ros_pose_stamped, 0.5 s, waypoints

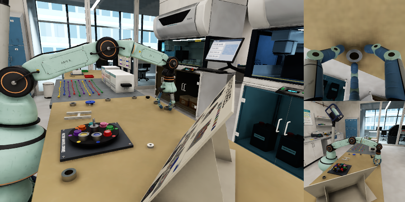R 635 -182 18, 0 0 -100, 25 97 0, 49, tips 0 -33 147, 28 16 147, -28 16 146. Base. Camera -86 -878 328, 63 73 -27, 76 -65 4
pose: {position: {x: 0.6352, y: -0.1822, z: 0.0184}, orientation: {x: 0.127, y: 0.992, z: 0.000, w: 0.001}}
gripper: {position: 0.0489}
thumb: {thumb_x: 0.0000, thumb_y: -0.0326, thumb_z: 0.1468}
index: {index_x: 0.0284, index_y: 0.0162, index_z: 0.1467}
middle: {middle_x: -0.0275, middle_y: 0.0163, middle_z: 0.1462}
base: {forward: 0.0000, left: 0.0000, turn_left: 0.000}

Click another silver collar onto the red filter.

pose: {position: {x: 0.6352, y: -0.1823, z: 0.0177}, orientation: {x: 0.127, y: 0.992, z: 0.000, w: 0.002}}
gripper: {position: 0.0376}
thumb: {thumb_x: 0.0000, thumb_y: -0.0252, thumb_z: 0.1469}
index: {index_x: 0.0234, index_y: 0.0142, index_z: 0.1467}
middle: {middle_x: -0.0231, middle_y: 0.0140, middle_z: 0.1463}
